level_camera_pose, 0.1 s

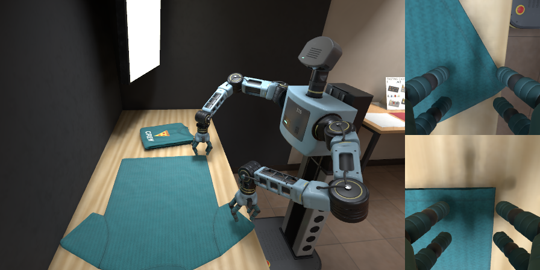R 21 725 1113, 1 100 0, 99 -1 12, 46, tips 19 -31 131, 19 31 131, -19 31 131, -19 -31 131. L 192 725 649, 0 100 0, 99 0 13, 46, tips 19 31 131, 19 -31 131, -19 -31 131, -19 31 131. Base. Camera 778, 2 48 88, 100 -4 0
R505681528501600500599499512046t500500500i500500500m500500500r500500500 L548681412500600500599500513046t500500500i500500500m500500500r500500500 B500500500

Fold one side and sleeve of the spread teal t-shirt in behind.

R505685528500600500599500512046 L548685412500600500599500512046t500500499
